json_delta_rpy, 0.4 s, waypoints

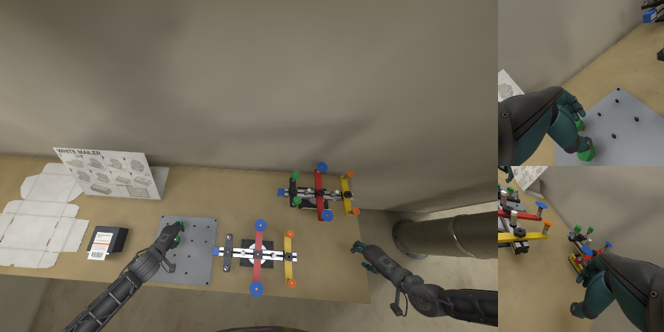R 156 -427 1053, 1 0 -100, 93 38 1, 38, tips 15 20 124, 24 73 126, 6 74 125, -10 40 66. L 272 310 959, 0 0 -100, -98 18 0, 40, tips 15 -19 124, 24 -75 126, 6 -74 125, -10 -40 66. Base. Camera 219 -3 1836, 40 -2 -92, -5 -100 0

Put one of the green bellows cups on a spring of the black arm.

{"right": {"position": {"x": 0.1, "y": -0.1, "z": 0.0}, "grip": 0.39, "thumb": {"thumb_x": -0.1, "thumb_y": 0.2, "thumb_z": 0.0}, "index": {"index_x": -0.1, "index_y": 0.5, "index_z": 0.0}, "middle": {"middle_x": 0.0, "middle_y": -0.1, "middle_z": 0.0}, "ring": {"ring_x": 0.0, "ring_y": -0.1, "ring_z": 0.0}}, "left": {"position": {"x": -6.5, "y": 47.1, "z": -27.9}, "rotation": {"roll": 0.3, "pitch": 0.0, "yaw": 3.4}, "thumb": {"thumb_x": 0.1, "thumb_y": 0.2, "thumb_z": 0.0}, "index": {"index_x": -0.1, "index_y": 0.2, "index_z": -0.4}, "middle": {"middle_x": 0.1, "middle_y": -0.8, "middle_z": 0.0}, "ring": {"ring_x": 0.0, "ring_y": 0.0, "ring_z": 0.3}}, "base": {"forward": 0.0, "left": 0.1, "turn_left": 0.0}}
